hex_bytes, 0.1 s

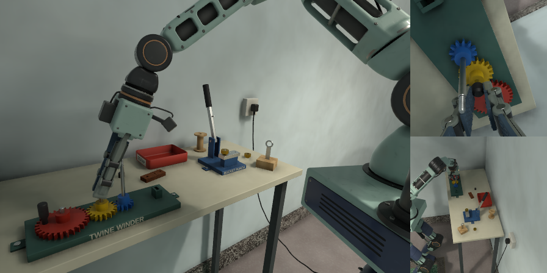R -197 236 433, -34 93 -16, 45 1 -89, 17. Camera 316, 1 27 96, 100 -5 0

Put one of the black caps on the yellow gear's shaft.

80880081D800800800EDB
